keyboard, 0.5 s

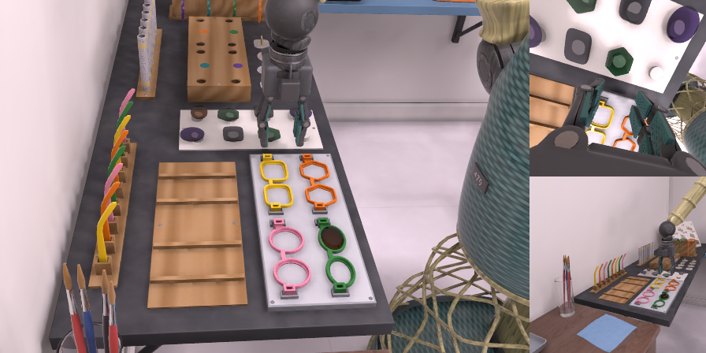R 66 586 860, 0 100 0, 99 0 11, 53. Camera 640, 4 63 78, 100 -6 0

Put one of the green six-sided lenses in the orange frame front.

> a16 f2 w46 q1
